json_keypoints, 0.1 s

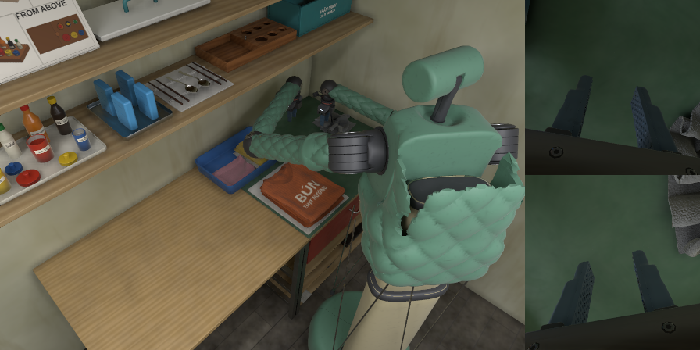R 869 105 152, 0 0 -100, 74 -67 0, 39. L 916 278 155, 0 -1 -100, 79 -61 0, 39. Base. Camera -805 605 1440, 71 -7 -71, -9 -100 0
{"right": {"points": [869.3, 104.7, 271.8, 847.0, 124.6, 152.0, 890.7, 85.3, 151.7]}, "left": {"points": [916.2, 278.2, 275.3, 939.2, 259.4, 155.4, 892.5, 295.7, 155.3]}, "base": [0.0, 0.0, 0.000]}

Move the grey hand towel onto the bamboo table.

{"right": {"points": [868.5, 106.6, 272.3, 846.4, 126.1, 152.4, 890.0, 86.8, 152.3]}, "left": {"points": [915.3, 280.1, 275.5, 938.6, 260.9, 155.7, 891.9, 297.2, 155.4]}, "base": [8.5, -15.8, -0.074]}
